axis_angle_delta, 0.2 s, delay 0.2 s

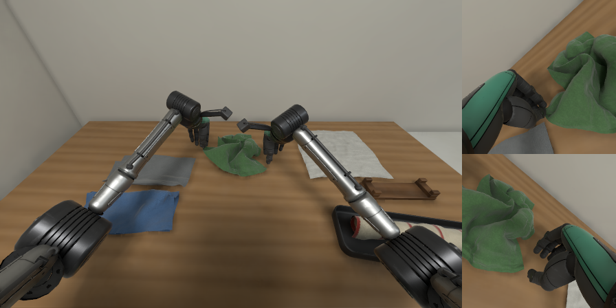R 594 -123 927, 0 -1 -100, 100 -7 0, 29, tips 15 25 124, 21 69 125, 4 69 126, -13 69 122, -28 72 109. L 649 93 935, 0 0 -100, -100 7 0, 0, tips 13 -40 124, 19 -52 126, 4 -45 124, -13 -47 122, -28 -49 109. Base. Head 0 35. Camera 129 0 1336, 76 0 -65, 0 -100 0

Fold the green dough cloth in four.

right position: 0.1 1.2 -1.8; rotation: 0.90 -0.39 0.19 0.1; gripper: 2.9; thumb: 0.0 -0.1 0.0; index: 0.0 0.0 0.0; middle: 0.0 0.0 0.0; ring: 0.0 0.0 0.0; little: 0.0 0.0 0.0
left position: 0.0 0.0 0.0; thumb: 0.5 -2.1 -0.9; index: 0.1 1.6 -0.7; middle: 0.1 0.4 -0.2; ring: 0.0 -0.1 0.0; little: 0.0 0.0 0.0
base: 0.0 0.0 0.0
head: 0.1 0.0
